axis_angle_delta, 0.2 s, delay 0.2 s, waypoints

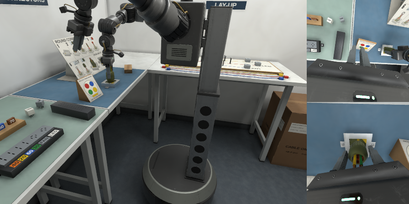R 489 31 921, 0 0 -100, -27 96 0, 62. L 494 300 1135, 41 -4 -91, -10 -100 0, 13. Base. Camera -65 1027 1292, 23 -86 -45, -96 -27 1

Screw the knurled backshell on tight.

right rotation: 0.00 0.00 1.00 25.6; gripper: 6.2
left position: 0.0 -0.1 -0.1
base: 0.0 0.0 0.0
